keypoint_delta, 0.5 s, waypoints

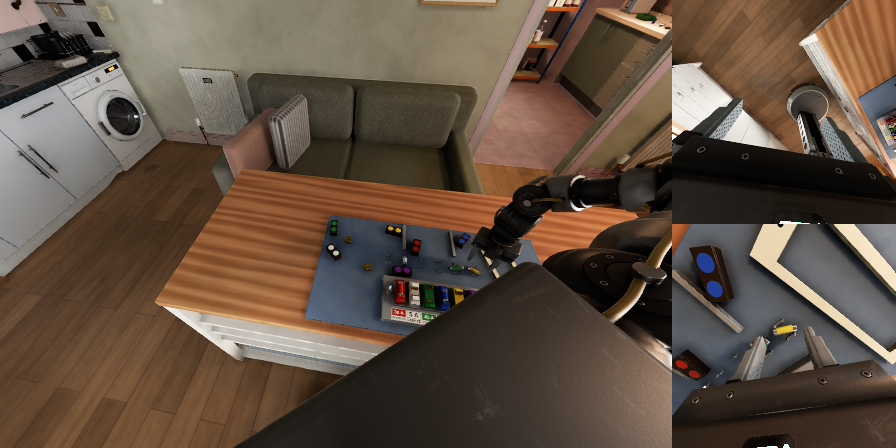R 460 676 412, 0 100 0, 80 0 -60, 54. L -577 172 79, 0 100 0, 88 0 48, 110. Base. Head -29 50. Camera 740, 0 76 64, 100 0 0

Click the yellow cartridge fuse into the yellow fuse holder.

R502535501 L500500500 B500500500
